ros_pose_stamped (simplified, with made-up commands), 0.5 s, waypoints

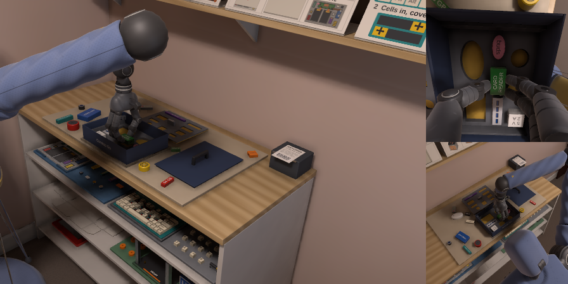R 606 -151 63, 0 0 -100, -98 -19 0, 27, tips 0 -23 176, 15 25 178, -15 26 178. Base. Camera 12 -1432 782, 55 69 -47, 80 -59 7
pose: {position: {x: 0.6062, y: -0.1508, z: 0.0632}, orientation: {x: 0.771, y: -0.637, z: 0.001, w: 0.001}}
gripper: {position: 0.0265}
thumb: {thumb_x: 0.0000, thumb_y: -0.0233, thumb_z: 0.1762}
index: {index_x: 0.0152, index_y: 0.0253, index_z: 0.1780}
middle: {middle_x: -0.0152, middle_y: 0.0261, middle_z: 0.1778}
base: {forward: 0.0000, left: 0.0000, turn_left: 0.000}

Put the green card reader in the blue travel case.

pose: {position: {x: 0.6062, y: -0.1494, z: 0.0572}, orientation: {x: 0.771, y: -0.637, z: 0.001, w: 0.001}}
gripper: {position: 0.0119}
thumb: {thumb_x: 0.0000, thumb_y: -0.0083, thumb_z: 0.1704}
index: {index_x: 0.0152, index_y: 0.0123, index_z: 0.1740}
middle: {middle_x: -0.0152, middle_y: 0.0139, middle_z: 0.1740}
base: {forward: 0.0001, left: 0.0006, turn_left: 0.000}
